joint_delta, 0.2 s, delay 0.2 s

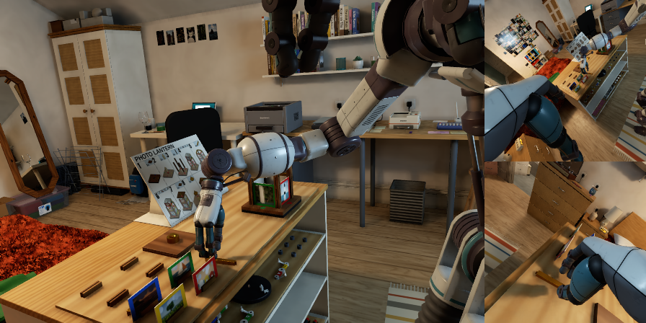R joints 34 45 -40 98 77 -65 -51, 576 -196 54, 0 0 -100, 22 98 0, 26, tips 21 35 153, 34 81 154, 9 81 155. L joints 90 127 -56 135 133 -72 -33, 247 454 572, 0 0 -100, -71 70 0, 119, tips 22 14 152, 30 -130 154, 6 -130 154. Torso joints 557. Base. Camera 294 758 568, 17 -95 -25, -98 -16 -8

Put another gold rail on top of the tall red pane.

R495500499497501503490501t500500500i500501500
